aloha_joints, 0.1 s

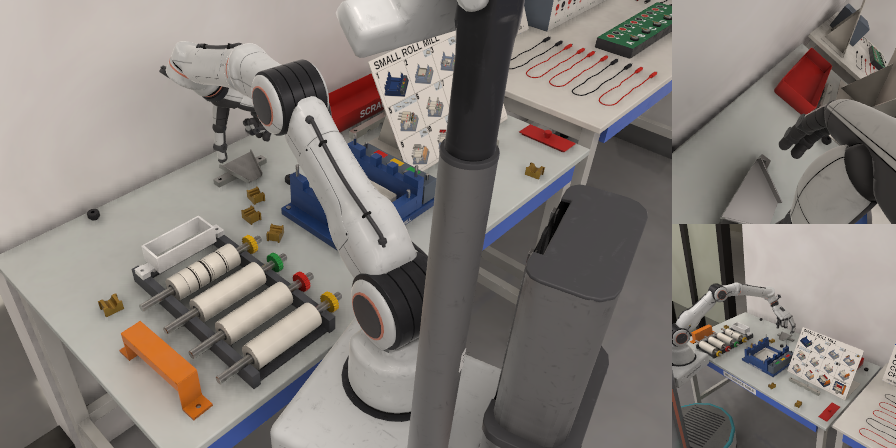R joints 26 50 60 -61 77 69, 684 -436 893, 0 0 -100, -18 -98 0, 110, tips 22 1 177, 34 132 178, 9 132 178, -14 57 94, -31 56 85. Torso joints 470. Base. Camera -212 651 1762, 39 -67 -63, -86 -50 0
[0.448, 0.868, 1.052, -1.071, 1.339, 1.198, 0.81, 0.022, 0.001, 0.177, 0.034, 0.132, 0.178, 0.009, 0.132, 0.178, -0.014, 0.057, 0.094, -0.031, 0.056, 0.085, 0.470, 0.000, 0.000, 0.000]

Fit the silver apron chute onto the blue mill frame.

[0.438, 0.951, 0.935, -1.087, 1.422, 1.198, 0.81, 0.022, 0.001, 0.177, 0.034, 0.132, 0.178, 0.009, 0.132, 0.178, -0.014, 0.057, 0.094, -0.030, 0.056, 0.085, 0.470, 0.000, 0.000, 0.000]
